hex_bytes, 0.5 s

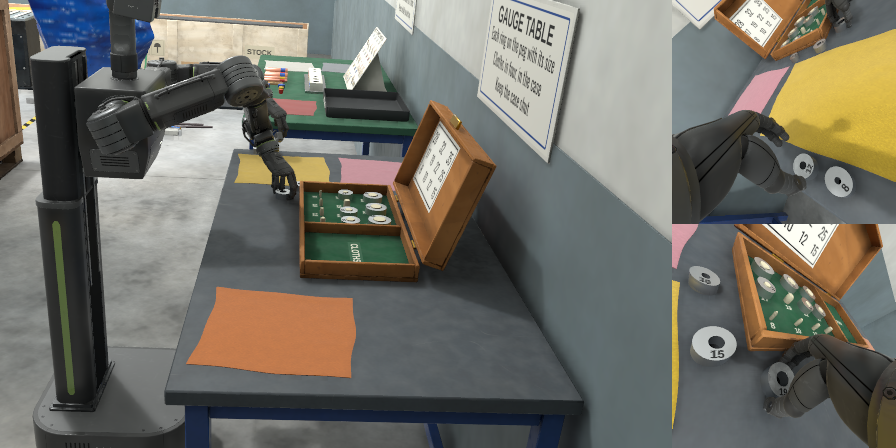R -102 690 1840, 0 100 0, 74 0 -67, 44, tips 12 11 104, 20 68 105, 6 68 105, -8 33 56, -18 33 50. L -165 638 2242, 0 100 0, -85 0 53, 50, tips 13 -8 105, 20 -71 105, 5 -70 105, -8 -34 56, -18 -33 50. Base. Camera 703, 3 39 92, 100 -7 0

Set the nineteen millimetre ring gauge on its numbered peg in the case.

800800800800800800BB58128DE7D67F17897F07F97907EB8018017E580A8007E68008008008008008005FF800800800800800800800800800800800800800800800800800800
